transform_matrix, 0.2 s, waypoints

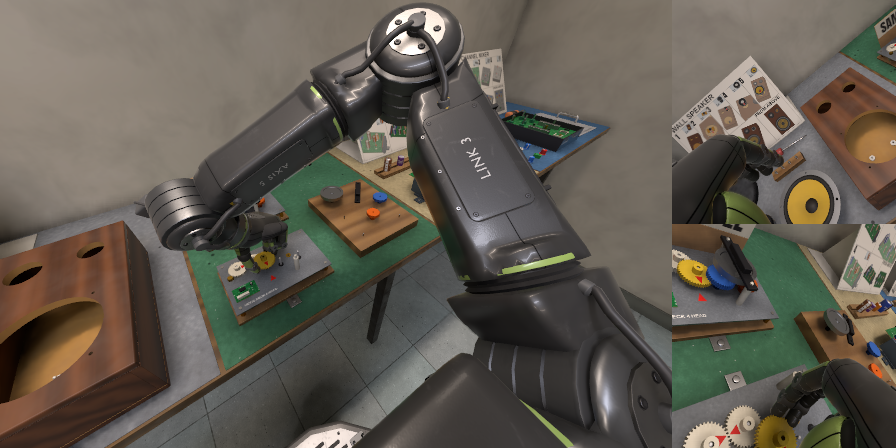R 430 -95 60, -2 -1 -100, 60 -80 0, 35, tips 16 20 124, 24 70 125, 7 70 125, -10 43 56, -22 42 51. L 249 347 353, 0 0 -100, -100 0 0, 96, tips 15 12 123, 21 -106 124, 4 -106 125, -13 -107 122, -28 -104 102. Base. Head -33 42. Camera 90 -44 433, 62 -40 -67, -54 -84 0
right matrix: 0.797 0.604 -0.017 0.430 0.604 -0.797 -0.014 -0.095 -0.022 0.001 -1.000 0.060; gripper: 0.035; thumb: 0.016 0.020 0.124; index: 0.024 0.070 0.125; middle: 0.007 0.070 0.125; ring: -0.010 0.043 0.056; little: -0.022 0.042 0.051
left matrix: 0.002 -1.000 0.002 0.249 -1.000 -0.002 -0.003 0.347 0.003 -0.002 -1.000 0.353; gripper: 0.096; thumb: 0.015 0.012 0.123; index: 0.021 -0.106 0.124; middle: 0.004 -0.106 0.125; ring: -0.013 -0.107 0.122; little: -0.028 -0.104 0.102
base: 0.000 0.000 0.000
head: -0.575 0.737

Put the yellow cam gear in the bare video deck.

right matrix: 0.797 0.604 -0.018 0.430 0.604 -0.797 -0.015 -0.095 -0.023 0.001 -1.000 0.052; gripper: 0.020; thumb: 0.016 0.030 0.123; index: 0.023 0.064 0.124; middle: 0.006 0.067 0.124; ring: -0.010 0.042 0.056; little: -0.021 0.041 0.052
head: -0.572 0.737
